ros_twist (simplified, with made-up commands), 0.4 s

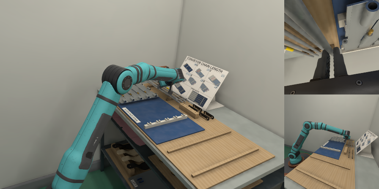R 634 759 82, -30 71 -64, -92 -39 0, 9. Camera 266 -774 705, 14 90 -40, 99 -13 7

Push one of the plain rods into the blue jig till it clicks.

twist: {linear: {x: -0.089, y: -0.222, z: 0.009}, angular: {x: -0.03, y: -0.01, z: -0.01}}
gripper: {position: 0.000}
